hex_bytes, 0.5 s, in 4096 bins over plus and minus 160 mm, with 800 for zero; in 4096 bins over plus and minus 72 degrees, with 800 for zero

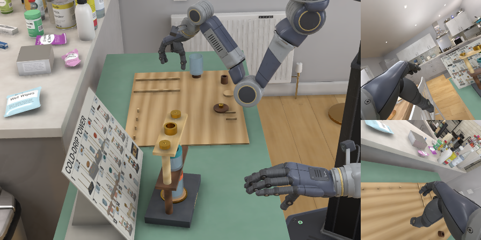R -51 784 1589, 0 100 -1, -76 0 65, 72, tips 15 3 124, 24 90 125, 6 90 125, -10 41 65, -21 39 59. L 166 724 818, -71 69 12, 70 71 9, 96, tips 15 12 123, 21 -106 124, 4 -106 125, -13 -107 122, -28 -104 102. Base. Camera 1013, -2 54 84, 100 3 0

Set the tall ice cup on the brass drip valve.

2E2AC191E7FA7FC9953F8800800800800800800800800800800800800800800800800800800800800800000800800800800800800800800800800800800800800800800800800
